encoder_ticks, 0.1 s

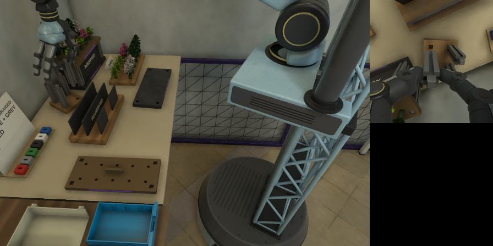R joints -7 55 18 71 -15 55 -62, 858 254 1001, 1 4 -100, 3 100 4, 17, tips 0 -22 176, 30 107 170, 0 18 178, -30 107 170. Torso joints 603. Base. Camera 10 777 1521, 35 -62 -70, -87 -49 0
1968,2671,2251,2857,1877,2674,1337,17,0,-22,176,30,107,170,0,18,178,-30,107,170,603,0,0,2048

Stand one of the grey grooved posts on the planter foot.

1989,2609,2267,2925,1878,2674,1308,2,0,-10,171,30,99,175,0,-3,169,-30,99,175,603,0,0,2048
